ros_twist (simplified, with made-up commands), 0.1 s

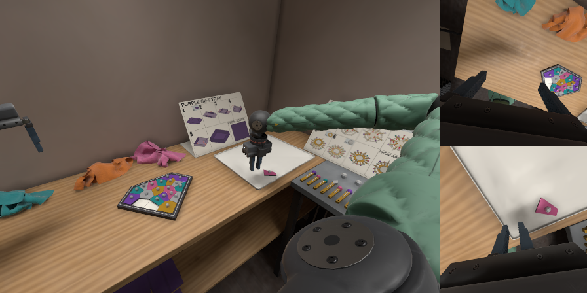R 462 -669 71, 0 1 -100, -44 -90 -1, 20. L 788 -10 294, 0 0 -100, 0 -100 0, 110. Base. Camera 121 -72 551, 59 -64 -49, -74 -68 0

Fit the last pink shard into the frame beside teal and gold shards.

right_twist: {linear: {x: -0.075, y: -0.188, z: -0.032}, angular: {x: 0.01, y: 0.01, z: 0.06}}
right_gripper: {position: 0.020}
left_twist: {linear: {x: 0.000, y: 0.000, z: 0.000}, angular: {x: 0.00, y: 0.00, z: 0.00}}
left_gripper: {position: 0.110}
cmd_vel: {linear: {x: 0.000, y: 0.000}, angular: {z: 0.00}}
